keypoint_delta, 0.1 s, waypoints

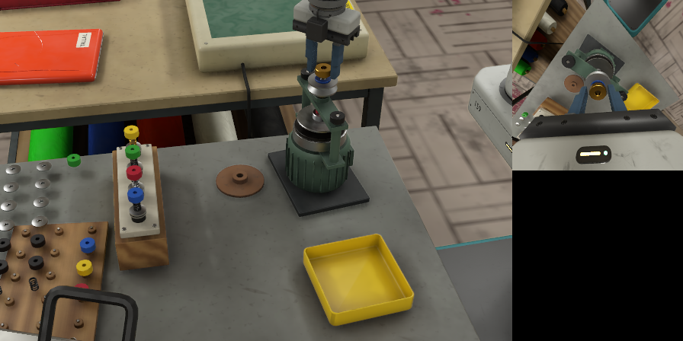R 121 751 1201, 0 100 -1, 84 0 -54, 38. Base. Camera 1020, 0 64 77, 100 0 0

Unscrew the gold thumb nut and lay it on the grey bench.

R500500499534500485467500517 B500500500
